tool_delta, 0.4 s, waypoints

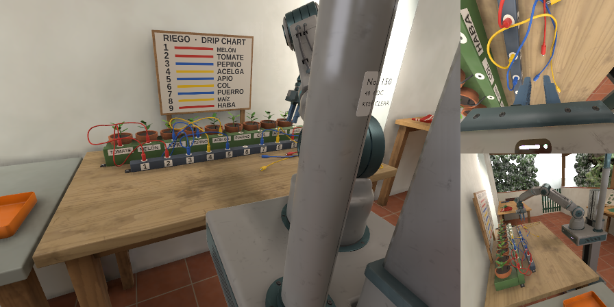R 270 210 949, -27 95 -16, 52 0 -85, 22. Base. Camera 367, 0 36 93, 100 -1 0

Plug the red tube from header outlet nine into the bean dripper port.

R497510503503475506500
